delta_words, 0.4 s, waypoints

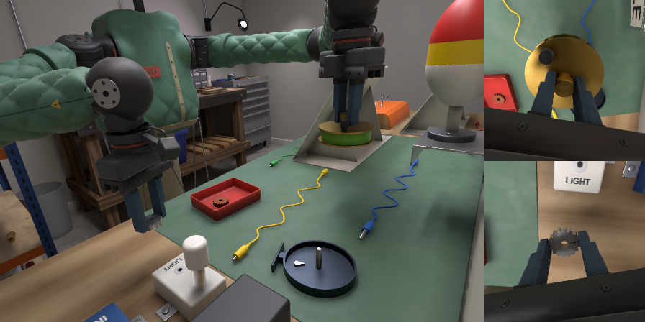R -172 233 395, 0 100 1, -40 1 -91, 36. L 191 116 515, 0 100 1, 41 0 -91, 23. Base. Camera 1174, -3 34 94, 100 8 0

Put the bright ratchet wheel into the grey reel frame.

R right 153 near 5 tipaway 0 close 10 L up 1 away 1 tipaway 0 close 23 B500500500
